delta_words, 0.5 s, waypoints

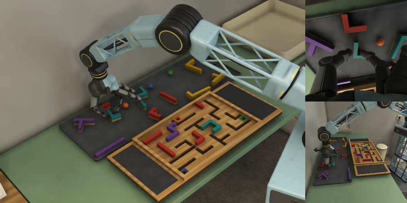R -257 1183 1487, 8 100 4, 88 -9 47, 21, tips 0 -23 176, 30 125 157, 0 21 178, -30 125 157. Base. Camera 1231, -4 61 79, 100 7 0

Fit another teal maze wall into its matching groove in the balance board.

R down 11 tipaway 0 close 21t500508500i500500500m500493500r500500500 B500500500
